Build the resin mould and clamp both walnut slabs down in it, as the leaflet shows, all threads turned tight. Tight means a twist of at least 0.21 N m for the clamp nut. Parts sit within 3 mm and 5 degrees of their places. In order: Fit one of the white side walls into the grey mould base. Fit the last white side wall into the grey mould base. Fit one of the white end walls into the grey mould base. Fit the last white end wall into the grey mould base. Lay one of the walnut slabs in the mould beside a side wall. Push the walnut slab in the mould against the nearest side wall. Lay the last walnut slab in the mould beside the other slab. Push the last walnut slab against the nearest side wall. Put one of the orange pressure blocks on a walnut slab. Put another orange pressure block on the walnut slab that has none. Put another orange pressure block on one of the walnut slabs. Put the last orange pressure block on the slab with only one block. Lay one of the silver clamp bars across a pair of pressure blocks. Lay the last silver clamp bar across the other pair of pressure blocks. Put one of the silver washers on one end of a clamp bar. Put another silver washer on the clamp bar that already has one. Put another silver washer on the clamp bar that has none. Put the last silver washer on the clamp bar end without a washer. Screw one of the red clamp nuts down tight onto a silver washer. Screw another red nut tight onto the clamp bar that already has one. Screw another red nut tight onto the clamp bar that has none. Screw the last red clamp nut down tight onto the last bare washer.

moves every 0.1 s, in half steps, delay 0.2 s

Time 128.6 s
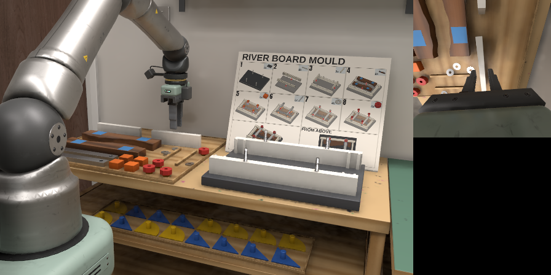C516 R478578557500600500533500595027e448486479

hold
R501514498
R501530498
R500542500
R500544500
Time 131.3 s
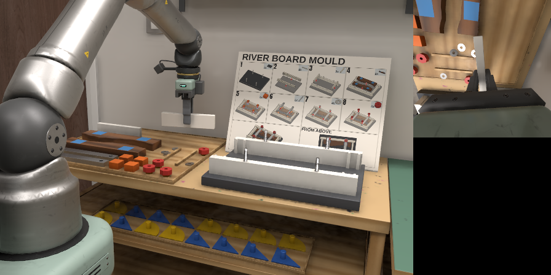C516 R492570547500600500513500599014e455479470

R593462433500462500500
R595464432500462500500
R596468430498460499500
R595472432498460499500
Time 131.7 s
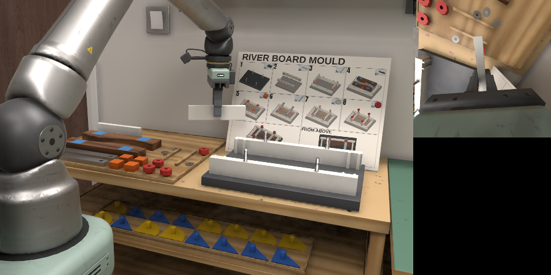C516 R513561531500600500483500599014e465473460

R595476432500462500500
R596478430500462500500
R596482430500460500500
R596486430500460500500
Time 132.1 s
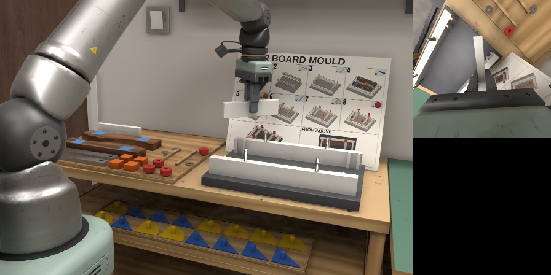C516 R534555516500600500454500589014e475472452

R597492428500460500500
R599494429500460500500
R599498429500460500500
R599502429501460498500
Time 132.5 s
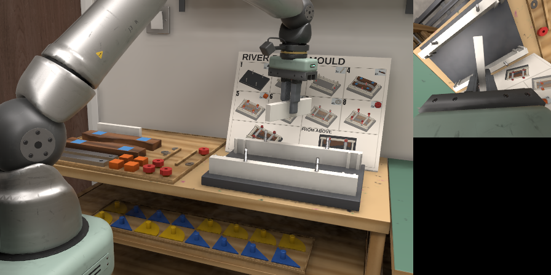C516 R556553500499600500429499570014e487476445

R596510430501460498500
R590524433500464500500
R568552449500472500500
R543572468499482497500
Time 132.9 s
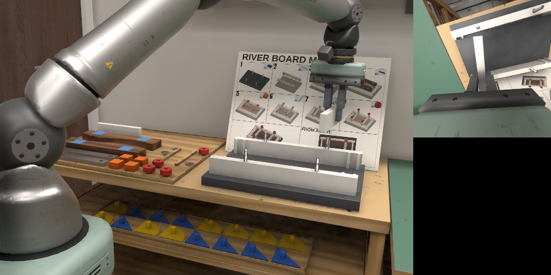C516 R578556484499600500411499546014e500486439

R520562488499492497500
R504540497
R500522500
R500508500
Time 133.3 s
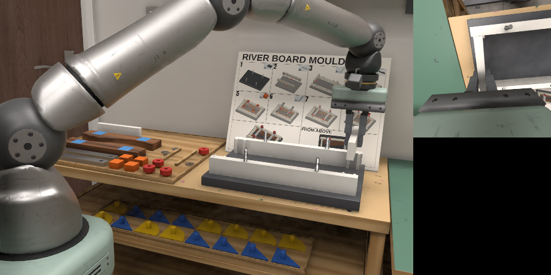C516 R583569480500600500408500539014e505492438

R500502500
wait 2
R500502500
R502506501
R501510503500498500500
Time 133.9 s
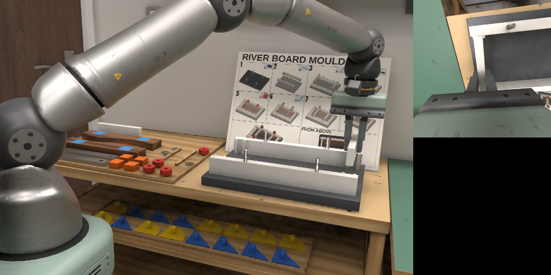C516 R584570480500600500408500539014e505492439

R499510502
R500510500
R500510500
R500512500
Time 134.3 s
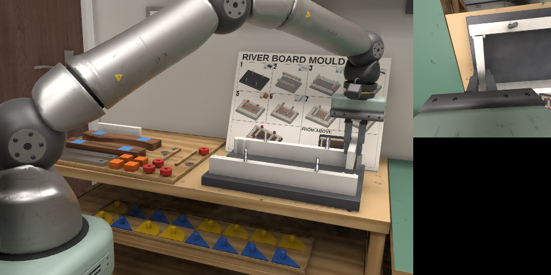C516 R584572480500600500407500538014e506493439

R500512500
R500510500
R500508500
hold
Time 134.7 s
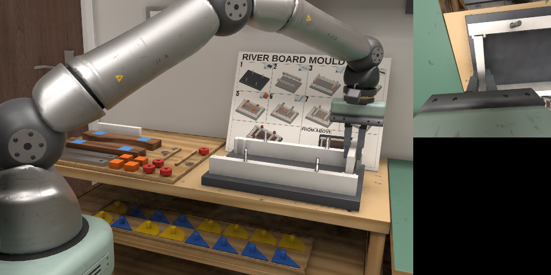C516 R584575480500600500407500538014e506494439

hold
hold
R500516500
R500532500
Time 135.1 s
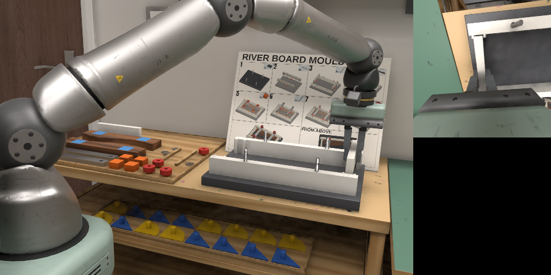C516 R584576480500600500407500538014e506494439

R501538498
R500532500
R500520500
R500508500
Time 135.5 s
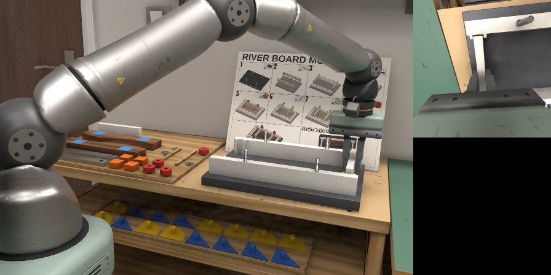C516 R584583480500600500407500538014e508497440

hold
R500500500
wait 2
R500502500500500500513
hold
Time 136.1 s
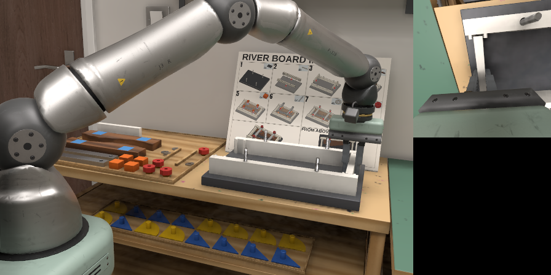C516 R584584480500600500407500538014e508497440

hold
hold
R500488500
R500470500
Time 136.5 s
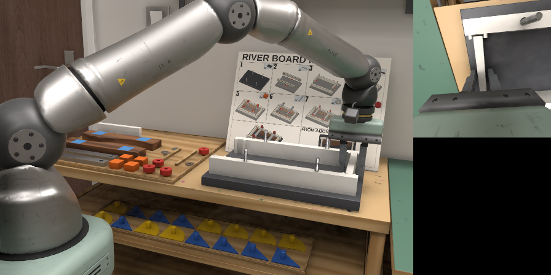C516 R584584480500600500407500538027e508497440

R494444504500502500500
R483422512500506500500
R457422527500512500500
R425448547499522502500
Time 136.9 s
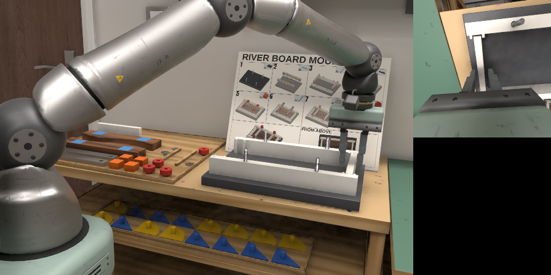C516 R582572481500600500408500540027e505492439

R404474561499528502500e444446518
R398494565500530500500e443454520
R398504565500530500500e443462525
R397506566500530500500
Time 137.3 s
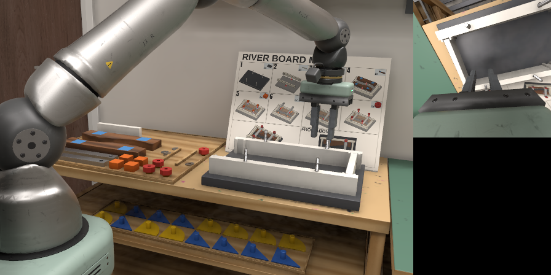C516 R563565493500600500418500557027e492480443

R397506566500530500500
R395506566499530502500
R397506566499530502500
R397506566500532500500
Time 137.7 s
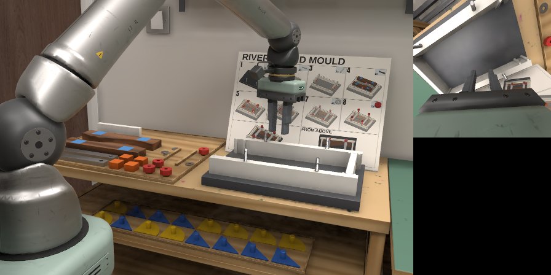C516 R539567508500600500434500575027e479474450

R395504566500532500500
R395504566500530500500
R397506566500530500500
R398506565502530501500
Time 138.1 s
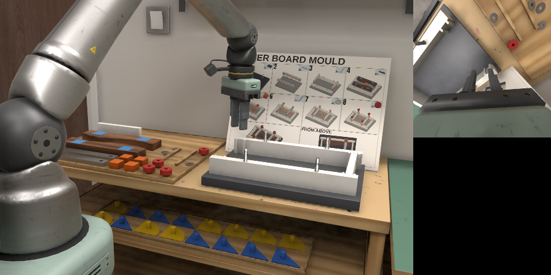C516 R516568523500600499454501589027e467472457

R397506566502530501500
R397506566500530500500
R397506566500530500500
R398506565500530500500
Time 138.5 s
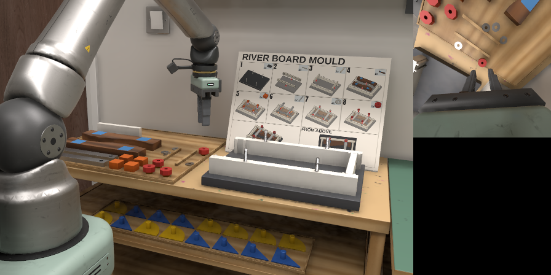C516 R493569538500600500476500597027e456473464

R395504566500530500500
R395506566500530500500
R397506566502530501500
R397506566502532501500
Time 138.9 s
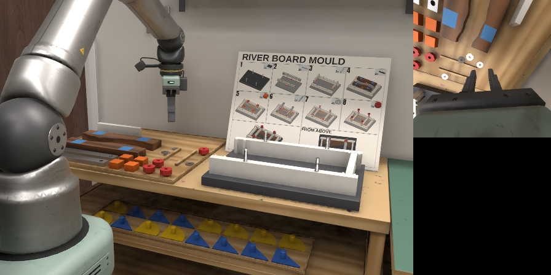C516 R469570553501600499499501600027e445478473

R398506565500532500500
R398508565500530500500
R400510564502528501500
R408516558502526501500
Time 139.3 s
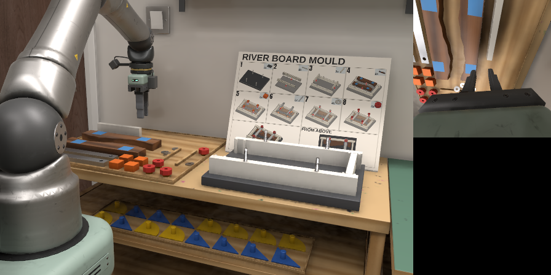C516 R446572568500600499523500597027e433488482

R432522542500520500500
R466530523500510500500
R489524508502504501500
R499512502
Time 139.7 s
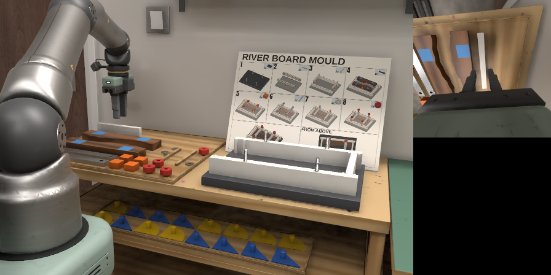C516 R431577577500600499537500593027e427500489

hold
hold
R500514500
R500530500
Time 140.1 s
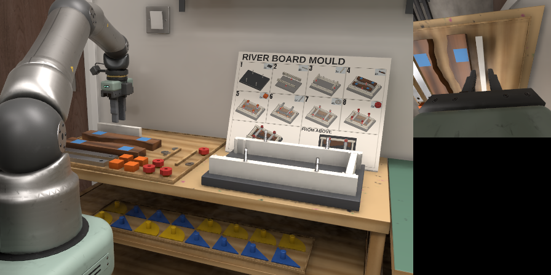C516 R431578577500600500538500592027e426500489

R500544500
R501546498
R501532498
R500516500
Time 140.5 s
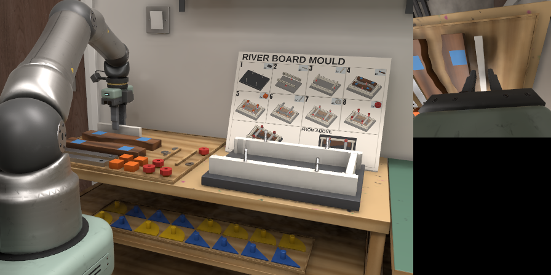C516 R431587577500600500538500592027e426503490

hold
hold
R500500500500500500473
hold
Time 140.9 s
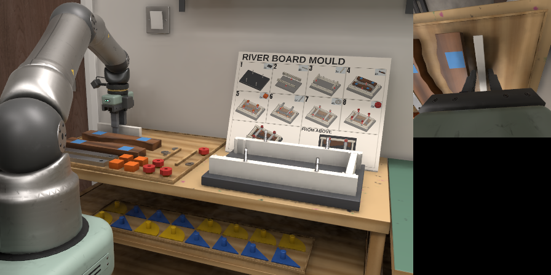C516 R431589577500600500538500593027e426504491

hold
hold
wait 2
R502482501
R506460496500498500500
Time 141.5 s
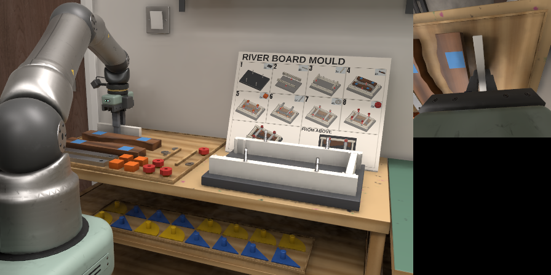C516 R431589577500600500538500593014e426504491

R520438483500490500500
R539428468500480500500
R562438449500468500500
R578458434500458500500
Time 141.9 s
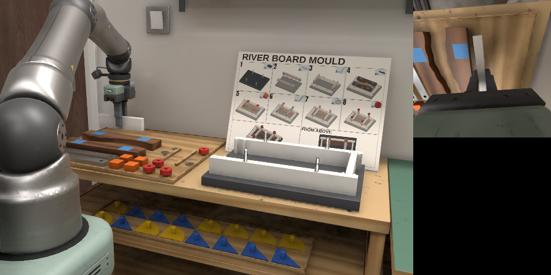C516 R436577574500600500530500595014e429495486

R588470428498454499500
R591474427498452499500e556440448
R592478425500452500500
R592482425500452500500
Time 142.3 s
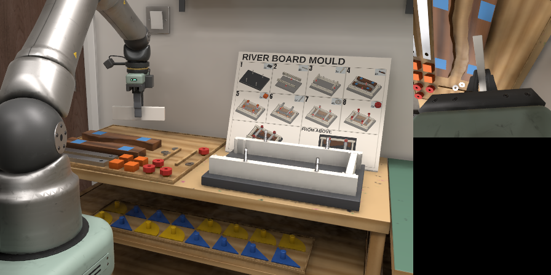C516 R454569558500600500496500600014e439479474

R589484426498452499500
R590486425497452501500
R590488425499452502500
R592490425500452500500
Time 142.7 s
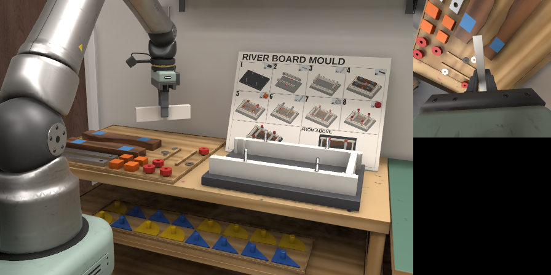C516 R475566541500600500459500591014e450470462

R592494425498452499500
R592496425498452499500
R592498425500452500500
R590500425500452500500
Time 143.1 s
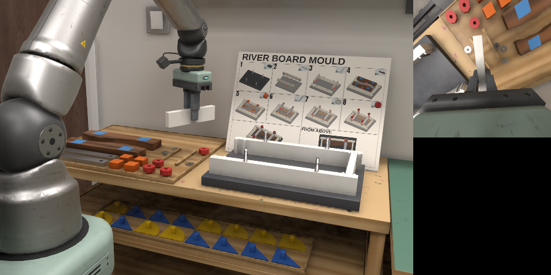C516 R493564526500600500432500573014e457466454

R582506432498456499500
R571514444500462500500
R544522466500476500500
R517524484
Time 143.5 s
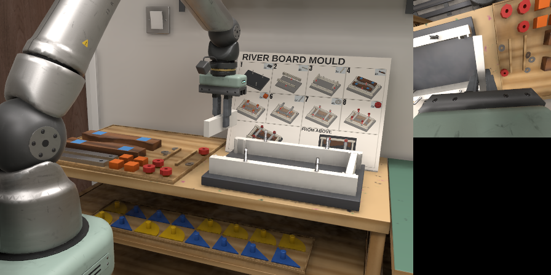C516 R513566509500600500409500542014e467464445

R502516496499498497500
R503508499
hold
hold
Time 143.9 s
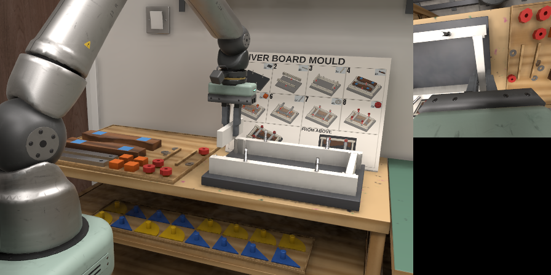C516 R516569507501600500408501539014e469465445

hold
R500502500
R502506501
R502508501
R500510500
R500510500
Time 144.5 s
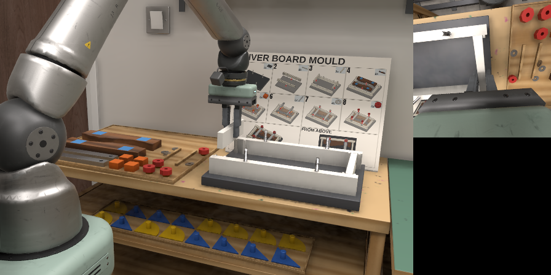C516 R516571507500600500408500539014e469465446

R500510500
R500510500
R500510500
R500512500
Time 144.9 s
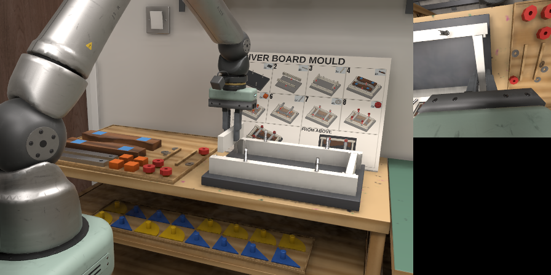C516 R516573507500600500408501539014e470466446

R500512500
hold
R500502500
hold
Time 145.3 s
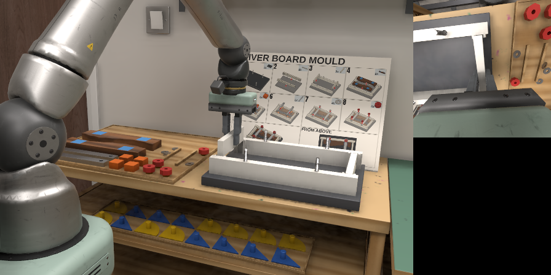C516 R516575507500600500408500539014e471467447

hold
R500516500
R500534500
R500538500
R500532500
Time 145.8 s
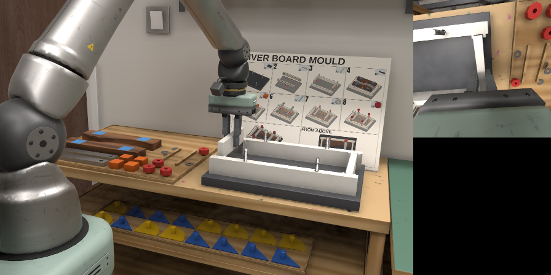C516 R516578507500600500408500539014e472468449

R500520500
R500508500
R498502499
hold
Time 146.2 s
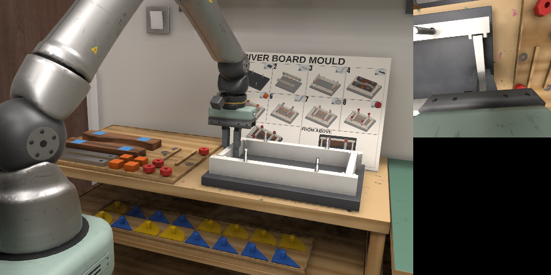C516 R516584507500600500408501539014e473470450

hold
R500502500500498500511
hold
hold
hold
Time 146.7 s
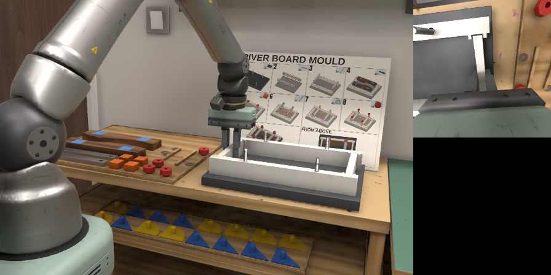C516 R516584507500600500407501538025e473470450

R500488500
R500468500
R494440504500498500500
R482414513500492500500
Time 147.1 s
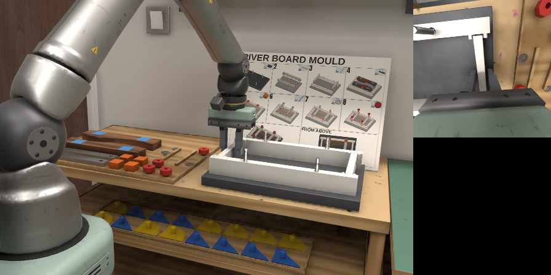C516 R516583507500600500407501538025e472469449

R456418529500476500500
R421448550499458502500
R398476565499448502540
R391494568500444500500
